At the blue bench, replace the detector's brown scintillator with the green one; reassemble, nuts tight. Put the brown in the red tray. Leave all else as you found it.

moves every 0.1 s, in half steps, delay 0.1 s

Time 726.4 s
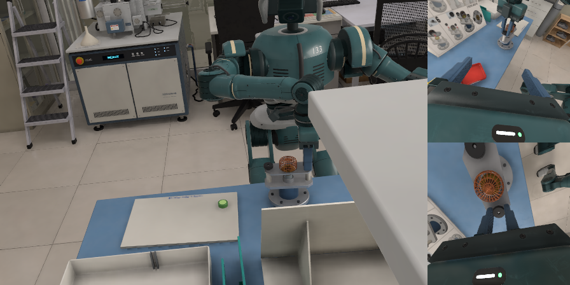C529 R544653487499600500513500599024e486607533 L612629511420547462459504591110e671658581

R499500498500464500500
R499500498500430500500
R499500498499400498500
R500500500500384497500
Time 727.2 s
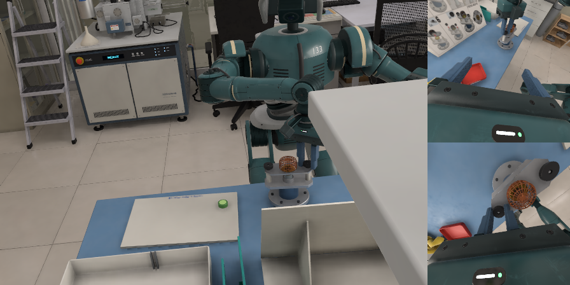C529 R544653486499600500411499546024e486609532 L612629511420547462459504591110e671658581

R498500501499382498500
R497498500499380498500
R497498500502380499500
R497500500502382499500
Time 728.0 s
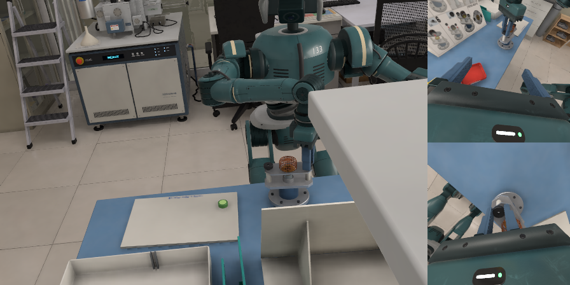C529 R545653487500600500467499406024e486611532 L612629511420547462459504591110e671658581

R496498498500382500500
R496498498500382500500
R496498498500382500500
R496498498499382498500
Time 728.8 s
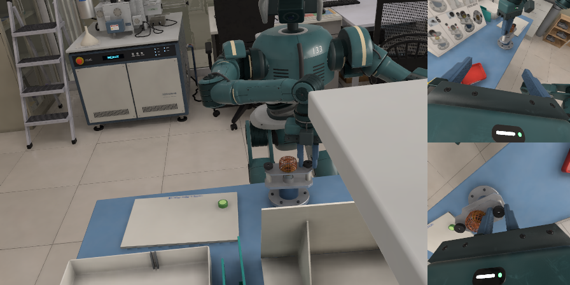C529 R545653487499600500598501481024e486612532 L612629511420547462459504591110e671658581

R497498500499388498500
R497498500500430500500
R499498498500474500500
hold
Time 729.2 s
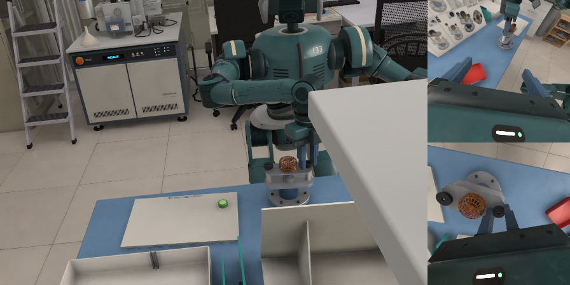C529 R544653487499600500590501543024e486612532 L612629511420547462459504591110e671658581

R499498498500500500500
hold
R499498498500502500514
R499498498500512500506
R500500500500530500500
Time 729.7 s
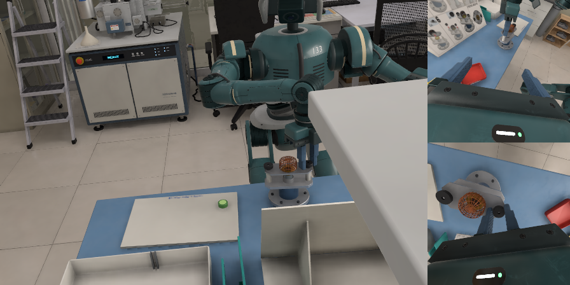C529 R544653486499600500590501544029e486612532 L612629511420547462459504591110e671658581

R501500502500564500500
R500500500500598500500
R500500500500616500500
R500500500501618502500
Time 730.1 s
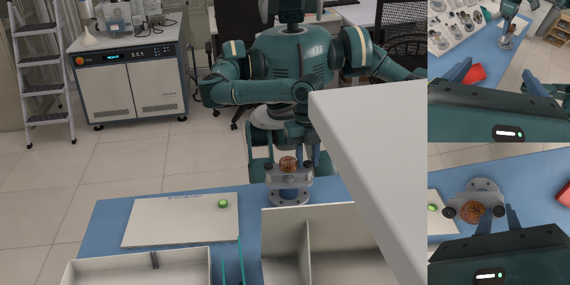C529 R544653486499600500600501502030e486612532 L612629511420547462459504591110e671658581

R500500500501618502500
R500500500500618500500e498490501
R500500500500618500500
R498498501500618500500
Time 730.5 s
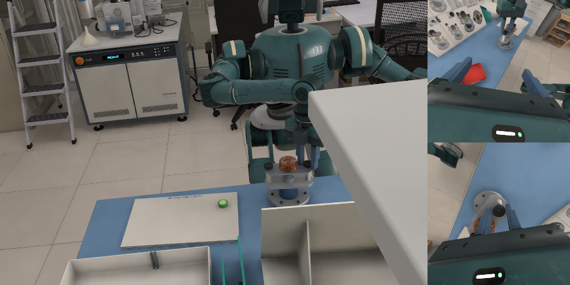C529 R544653486499600500567500426030e486611532 L612629511420547462459504591110e671658581

R500500500500618500500
R500500500500618500500
R500500500501618502500
R500500500501618502500
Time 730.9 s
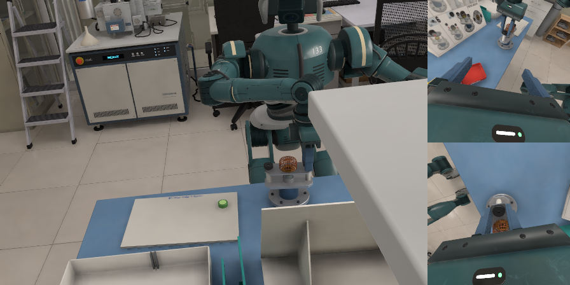C529 R544653486500600500488500401030e486610532 L612629511420547462459504591110e671658581

R501500502500618500500
R500500500500618500500
R500500500501618502500
R500500500501618502500
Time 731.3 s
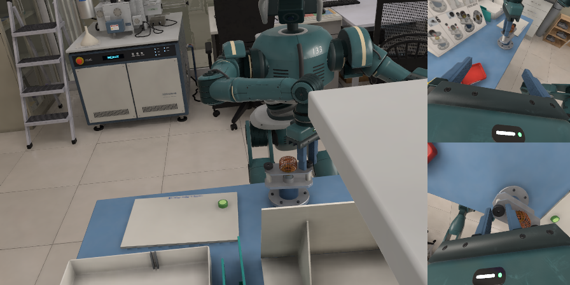C529 R544653486500600500417500444030e486610532 L612629511420547462459504591110e671658581

R500500500501618502500
R500500500500618500500
R500500500500618500500
R500500500501610502491
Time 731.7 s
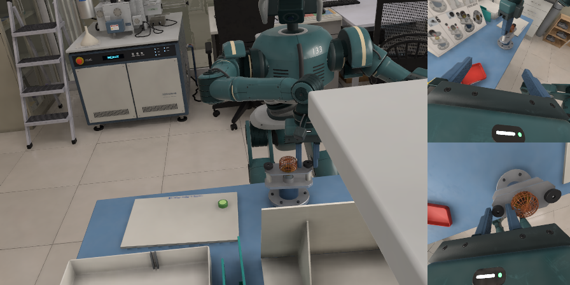C529 R544653486500600500403500526030e486609533 L612629511420547462459504591110e671658581

R500500500501564502500
R500500500500506500500
R498500501500446500500
R498500501500404500500
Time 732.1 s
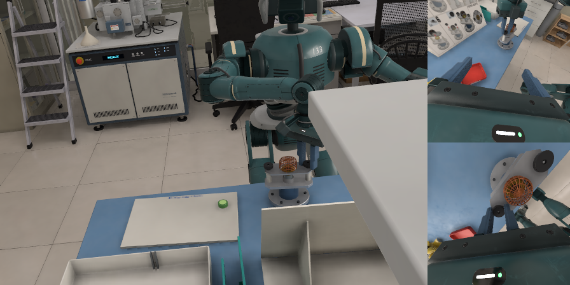C529 R545653486500600500425500567024e486609533 L612629511420547462459504591110e671658581

R498500501500384500496
R498500501499378498500
R498500501499378498500
R497500500499378498500
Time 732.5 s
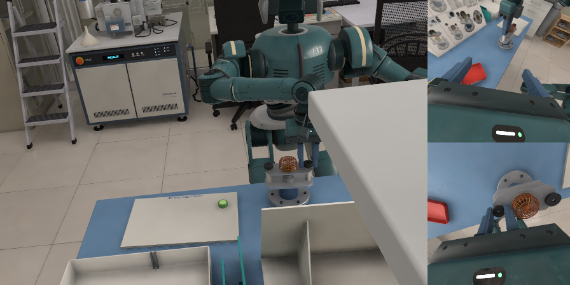C529 R545653486499600500400499498024e486609532 L612629511420547462459504591110e671658581

R497500500500378500500
R497500500500378500500
R498500501500380500500
R498500501500380500500
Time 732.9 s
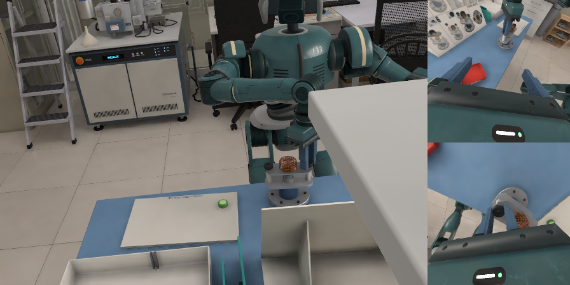C529 R545653486499600500437499422024e486610532 L612629511420547462459504591110e671658581

R497500500499378498500
R497500500499378498500
R497500500500380500500
R497500500500380500500
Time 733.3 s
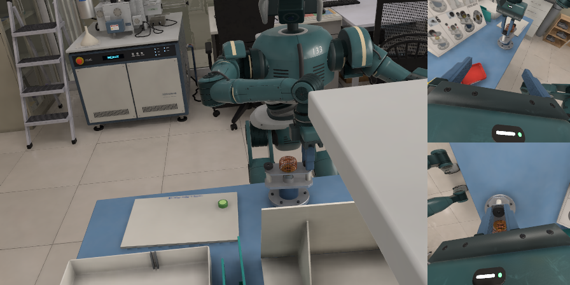C529 R545653486500600500518500402024e486611532 L612629511420547462459504591110e671658581

R497500500500378500500
R497500500500380500500
R497500500500380500500
R497500500500380500500
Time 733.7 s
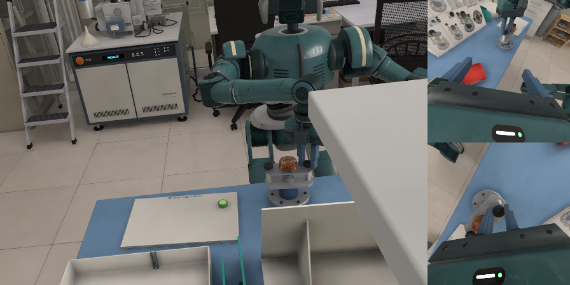C529 R545653486499600500587500450024e486612532 L612629511420547462459504591110e671658581

R497500500499380498500
R497500500499388498500
R497500500500428500500
R497500500500472500500
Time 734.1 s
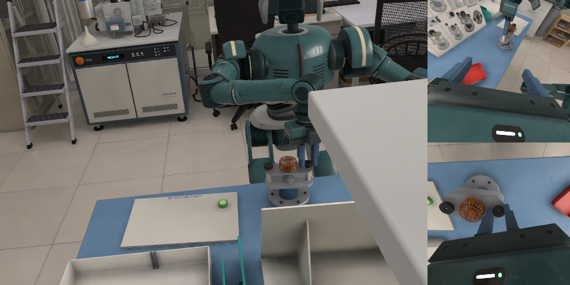C529 R545652486500600499595500532024e486612532 L612629511420547462459504591110e671658581

R497500500500494500500
hold
hold
R497500500501512502515
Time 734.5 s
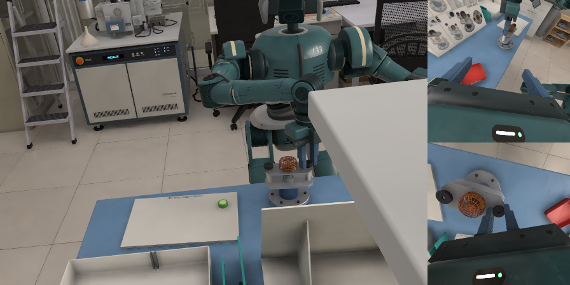C529 R545652486500600499590501544024e486612532 L612629511420547462459504591110e671658581

R497500500501530502506
R500498500500564500500
R501498502500598500500
R500500500500614500500
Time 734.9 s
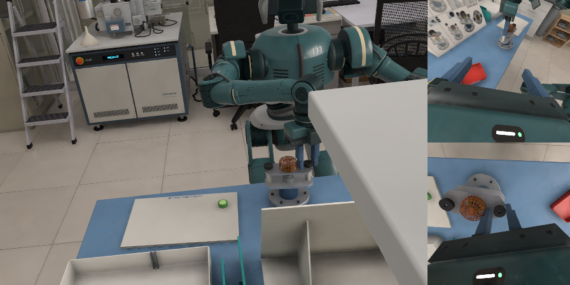C529 R544652486499600500598501521030e486612532 L612629511420547462459504591110e671658581

R500500500500618500500e500488500
R500500500501618502500
R500500500501618502500
R500502500500618500500
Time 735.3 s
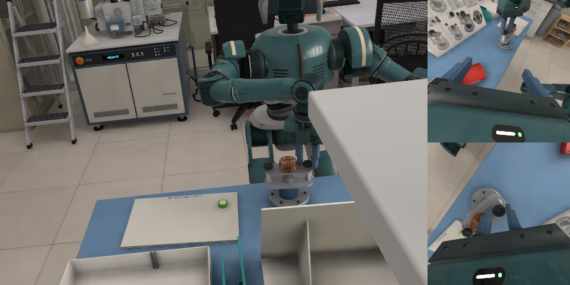C529 R544652486499600500581500442030e486611532 L612629511420547462459504591110e671658581

R500500500500618500500
R500498500500618500500
R500500500501618502500
R500500500501618502500
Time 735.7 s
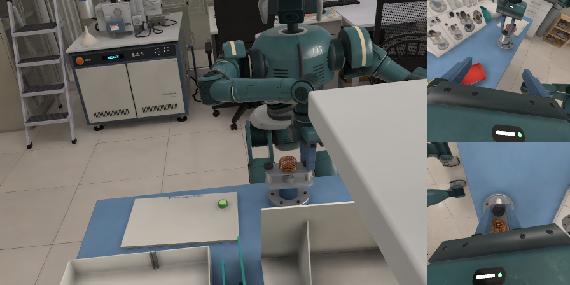C529 R544652486500600500509500400030e486610532 L612629511420547462459504591110e671658581

R500500500500618500500
R500500500498618501500
R498500501501618502500
R500500500501620502500
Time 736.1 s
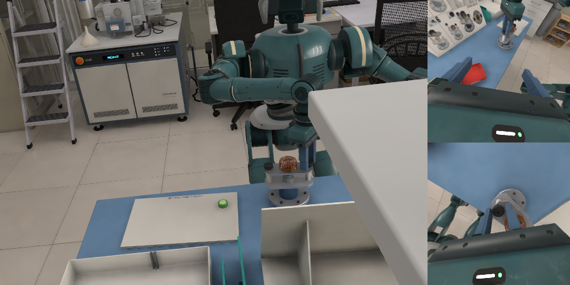C529 R544652486500600500431499428030e486610532 L612629511420547462459504591110e671658581

R500500500500618500500
R500500500500618500500
R500500500501618502500
R500500500501618502500
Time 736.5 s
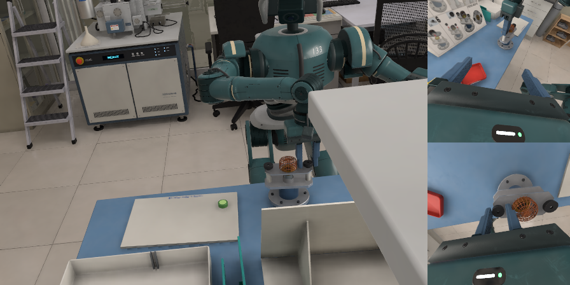C529 R544652486500600500400500505030e486609533 L612629511420547462459504591110e671658581

R501500502501610502491
R500500500500562500500
R500500500500506500500
R497500500500446500500
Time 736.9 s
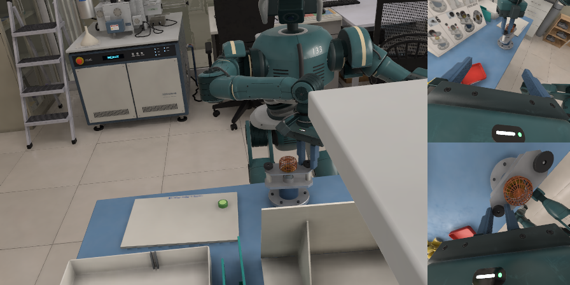C529 R545652486500600500427500568024e486608533 L612629511420547462459504591110e671658581

R497500500500404500500
R497500500499384498496
R497500500499380498500
R497500500499378498500
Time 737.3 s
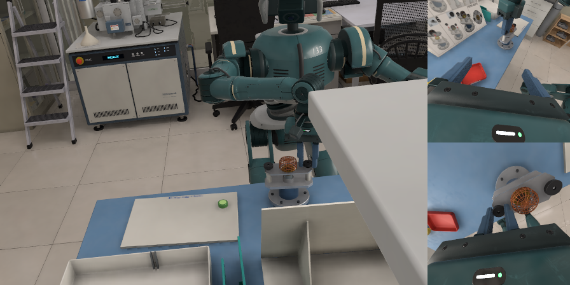C529 R545652486500600500402500519024e486609533 L612629511420547462459504591110e671658581

R497500500500378500500
R497500500500378500500
R497500500499378498500
R497500500499378498500
